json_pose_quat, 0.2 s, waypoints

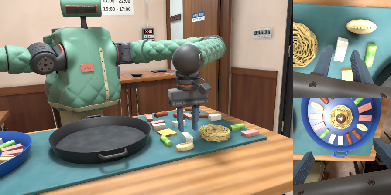R 535 -569 291, 0 0 -100, 0 -100 0, 110. L 844 -5 64, 0 0 -100, -43 -90 0, 34. Base. Camera 1332 -498 313, -80 56 -22, 58 81 -5
{"right": {"position": [0.535, -0.569, 0.291], "rotation": [0.000, -1.000, 0.000, 0.001], "gripper": 0.110}, "left": {"position": [0.844, -0.005, 0.064], "rotation": [0.001, 0.975, -0.221, 0.002], "gripper": 0.034}, "base": [0.000, 0.000, 0.000]}

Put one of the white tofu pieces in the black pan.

{"left": {"position": [0.843, -0.005, 0.044], "rotation": [-0.002, 0.974, -0.225, -0.002], "gripper": 0.031}}
